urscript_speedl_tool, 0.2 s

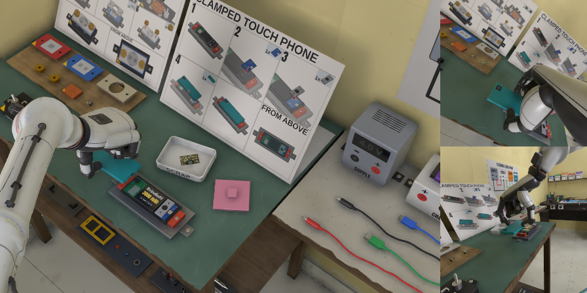R -244 981 741, -3 100 2, 63 0 77, 30, tips 22 31 158, 23 101 158, 9 64 90, -15 61 80, -31 59 73. Camera 1050, 0 78 62, 100 0 0

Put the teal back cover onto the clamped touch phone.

speedl(in_tool([-0.236, -0.001, -0.008, -0.03, 0.14, -0.01]), a=5)
rq_move(226)
set_thumb([0.000, 0.000, 0.000])
set_index([0.000, 0.000, 0.000])
set_middle([0.000, 0.000, 0.000])
set_ring([0.000, 0.000, 0.000])
set_little([0.000, 0.000, 0.000])
